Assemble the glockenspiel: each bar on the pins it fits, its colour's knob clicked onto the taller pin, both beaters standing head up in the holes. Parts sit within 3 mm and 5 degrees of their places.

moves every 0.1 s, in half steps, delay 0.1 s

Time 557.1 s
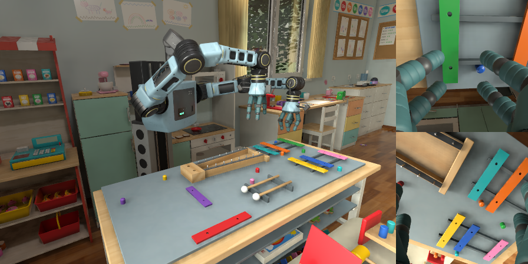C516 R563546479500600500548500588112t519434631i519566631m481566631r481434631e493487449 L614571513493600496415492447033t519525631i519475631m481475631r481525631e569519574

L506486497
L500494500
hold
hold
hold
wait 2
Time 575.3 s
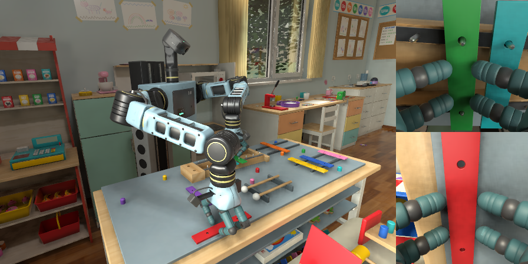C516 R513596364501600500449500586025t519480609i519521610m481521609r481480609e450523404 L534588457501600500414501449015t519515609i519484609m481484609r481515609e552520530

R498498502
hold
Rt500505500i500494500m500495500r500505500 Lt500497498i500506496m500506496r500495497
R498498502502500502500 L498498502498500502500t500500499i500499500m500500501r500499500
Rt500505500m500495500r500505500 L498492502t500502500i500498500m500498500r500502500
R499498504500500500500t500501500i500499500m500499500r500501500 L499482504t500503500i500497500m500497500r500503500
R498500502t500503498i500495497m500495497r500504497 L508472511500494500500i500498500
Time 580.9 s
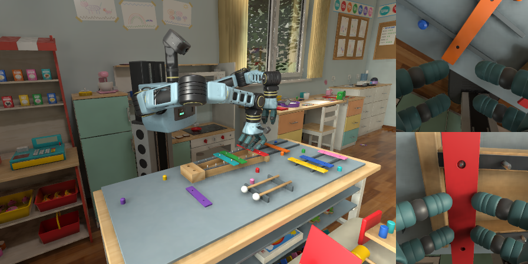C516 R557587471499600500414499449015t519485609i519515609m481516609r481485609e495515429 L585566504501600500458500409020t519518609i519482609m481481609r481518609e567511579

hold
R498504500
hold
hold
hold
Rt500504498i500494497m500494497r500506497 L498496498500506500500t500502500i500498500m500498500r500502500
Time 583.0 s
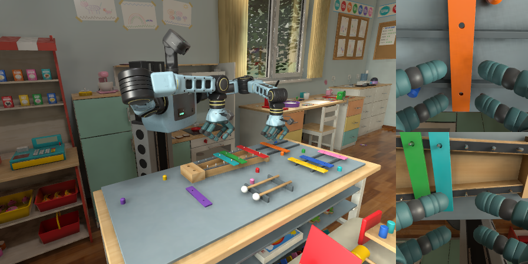C516 R516566451500600500414499449021t519482609i519519609m481519609r481482609e455509408 L590584497500600500414500449024t519520609i519480609m481479609r481520609e569521570

R454498479
R476500490
hold
hold
hold
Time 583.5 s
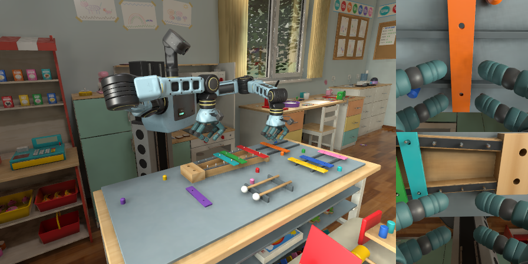C516 R508566447499600500414499449021t519482609i519519609m481519609r481482609e444512406 L590585497500600500414500449024t519520609i519480609m481479609r481520609e569521570

L498508502
L499518504
L499530504
L499534504e501512496
L500534502e501512494
L498530502e501510494
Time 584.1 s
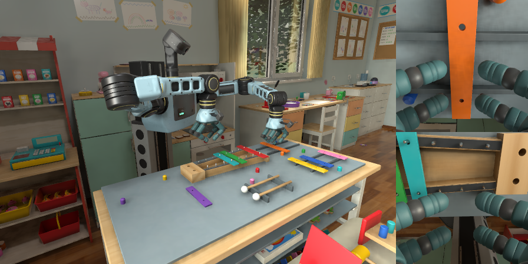C516 R508566447499600500414499449021t519482609i519519609m481519609r481482609e444512406 L590589497500600500414500449024t519520609i519480609m481479609r481520609e569523570

L498524502e501510494
L498516502e500504498
hold
hold
hold
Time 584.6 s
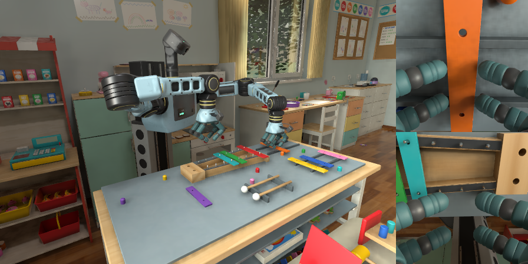C516 R508566447499600500414499449021t519482609i519519609m481519609r481482609e444512406 L590593497500600500414500449024t519520609i519480609m481479609r481520609e569524570

hold
L498500500498500502500t500495500i500505500m500505500r500495500
hold
Lt500495500i500505500m500505500r500495500
L498500502500500500500t500499500i500501500m500501500r500499500
Lt500498498i500504497m500504497r500496497
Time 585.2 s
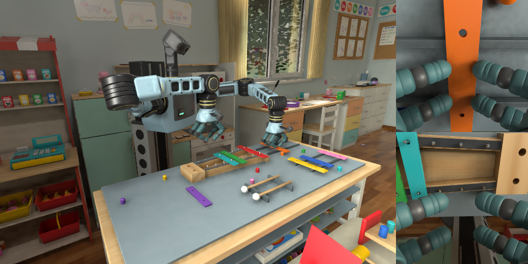C516 R508566447499600500414499449021t519482609i519519609m481519609r481482609e444512406 L590593497499600499414499449015t519516609i519484609m481484609r481516609e569524570

L500500502t500497498i500505497m500506497r500495497
L500496502t500496498i500506497m500506497r500494497
L498490502i500506497m500506497
L498478500i500507496m500507496r500493496
L493466497t500495497i500508495r500492495
L475456484m500508495
L454450469
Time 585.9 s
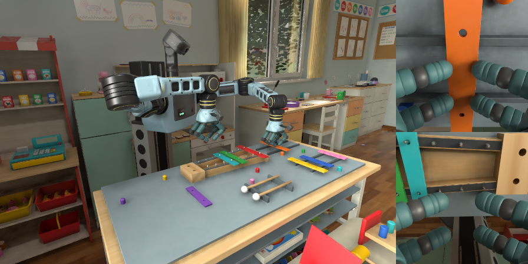C516 R508566447499600500414499449021t519482609i519519609m481519609r481482609e444512406 L590591497500600500414499449015t519516609i519484609m481484609r481515609e569523570

L431452451t500494496i500510494m500509494r500490494
L413460438
L403468429t500493495i500511493m500511493r500489493
L398476426
L394482426
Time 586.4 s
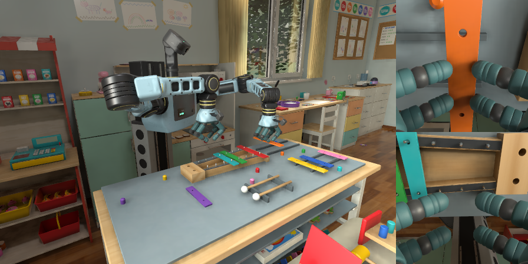C516 R508566447499600500414499449021t519482609i519519609m481519609r481482609e444512406 L577582487500600500414500449015t519515609i519484609m481484609r481515609e568519563

L394488426
L399494430
L406500433
L422506446
L439512460
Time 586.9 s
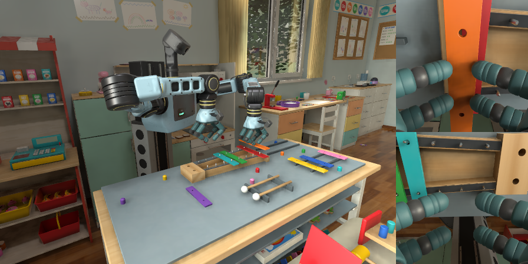C516 R508566447499600500414499449021t519482609i519519609m481519609r481482609e444512406 L557580472500600500414500449015t519515609i519484609m481484609r481515609e563517548

L462510476
L482506489500500500500
hold
hold
hold
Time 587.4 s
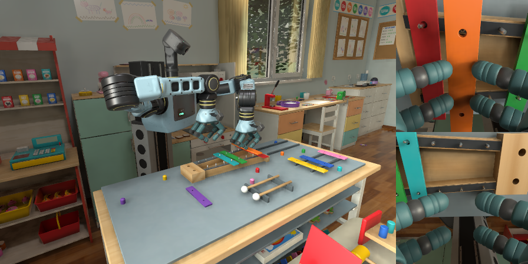C516 R508566447499600500414499449021t519482609i519519609m481519609r481482609e445512406 L549582466500600500414500449015t519515609i519484609m481484609r481515609e560518542

hold
hold
L501498504
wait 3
L499504504
L497508505
L497514505e500502498
L498516502e500504498
L498518502e500506498
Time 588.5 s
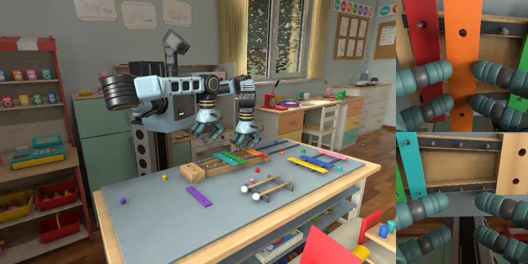C516 R508566447499600500414499449021t519482609i519519609m481519609r481482609e444512406 L549584467500600500414500449015t519515609i519484609m481484609r481515609e560519542

L500520502e499508496
L498518502
L498514502
hold
hold
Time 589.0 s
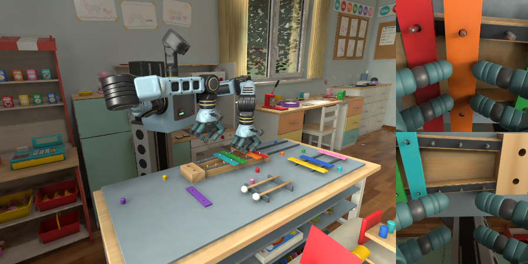C516 R508566447499600500414499449021t519482609i519519609m481519609r481482609e444512406 L549587467500600500414500449015t519515609i519484609m481484609r481515609e560520541

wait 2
Lt500495497i500509495m500508495r500492495
L500498502t500498499i500503498m500503498r500497498
L501486504498498500500t500501500i500499500m500499500r500501500
L505476507t500503500i500497500m500497500r500503500
L526470522498492500500
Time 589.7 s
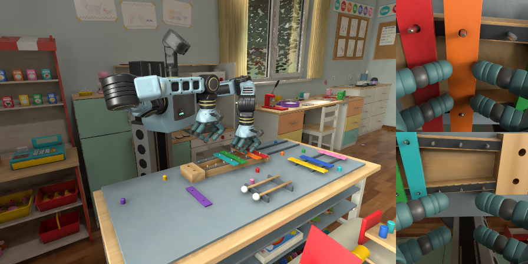C516 R508566447499600500414499449021t519482609i519519609m481519609r481482609e444512406 L549586467500600500415500448016t519516609i519484609m481484609r481516609e560519542

L549470540500486500500
L577474560500480500500
L596480575500478500500
L607484584500478500500
L610486587502478500500
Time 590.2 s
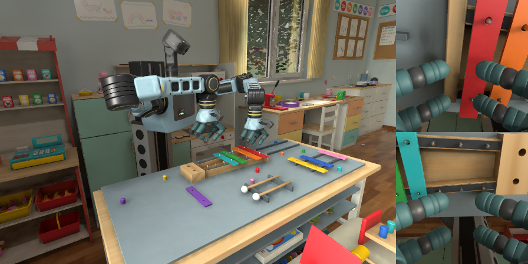C516 R508566447499600500414499449021t519482609i519519609m481519609r481482609e444512406 L562582476499600499421499439021t519518609i519482609m481481609r481518609e564518551

L612488589502480500500
L612490589502480500500
L614492588502480500500
L614492588500480500500
L614494588500480498500e505500552
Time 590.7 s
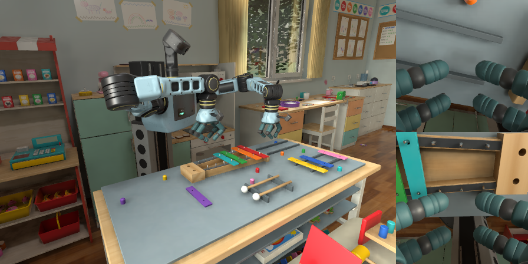C516 R508566447499600500414499449021t519482609i519519609m481519609r481482609e444512406 L585580493499600500430499428021t519518609i519481609m481481609r481518609e568518567

L612496589502480498500
L612496589502480498500
L610498587502480498500
L608502585500478498500
L600504579500478498500
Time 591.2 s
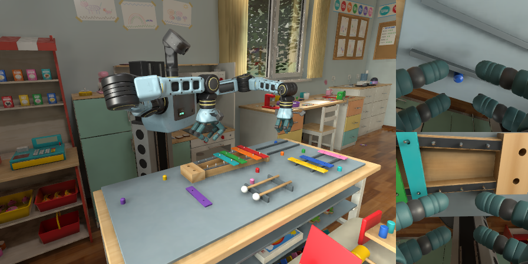C516 R508566447499600500414499449021t519482609i519519609m481519609r481482609e444512406 L610579512499600500442499418021t519518609i519481609m481481609r481518609e569519577

L584508565500480498500
L561510549502482498500
L536508531
L517504515
hold
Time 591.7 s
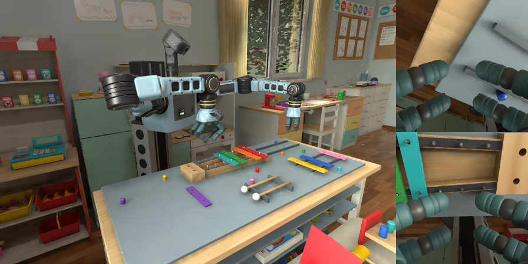C516 R508566447499600500414499449021t519482609i519519609m481519609r481482609e444512406 L623581522500600500452500412021t519518609i519481609m481481609r481518609e569521577

hold
L498500500500500500500
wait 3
L498498500
B500500499
B500501492
B501503480
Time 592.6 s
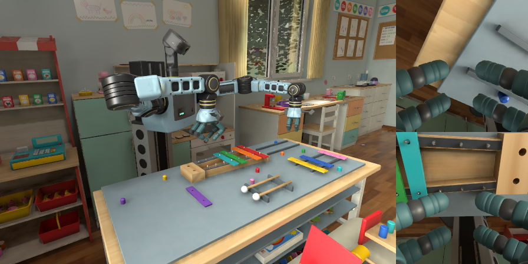C516 R508566447499600500414499449021t519482609i519519609m481519609r481482609e444512406 L623581522500600500452500412021t519518609i519481609m481481609r481518609e569522577

B502505465
B503507452
B503508441
B504509434
B505510429
